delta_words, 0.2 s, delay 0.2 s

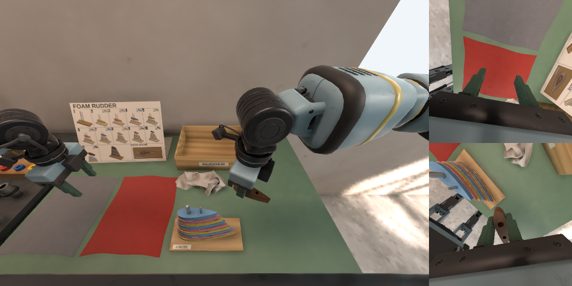R 73 329 187, 0 100 -1, 48 1 88, 23. L -403 390 239, 1 100 1, 0 -1 100, 59. Base. Head 0 43. Camera 586, 0 68 73, 100 0 0

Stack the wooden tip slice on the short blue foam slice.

R left 64 up 13 near 15 ccw 17 close 1 L right 0 B500500500 E500499
